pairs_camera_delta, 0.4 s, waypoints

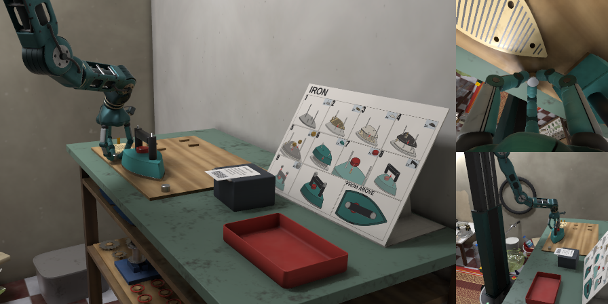R -341 7 1519, -1 97 25, 57 22 -79, 16, tips 0 -15 152, 15 9 153, -15 9 152. Base. Camera 440, 1 -96 -26

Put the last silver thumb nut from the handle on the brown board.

position x=+0 y=+5 z=+1 rotation rx=+0.7 ry=+0.1 rz=-0.1 grip=-15 thumb thumb_x=+0 thumb_y=+10 thumb_z=-5 index index_x=-18 index_y=-8 index_z=-9 middle middle_x=+16 middle_y=-7 middle_z=-8 | base forward=+0 left=+0 turn_left=+0.0
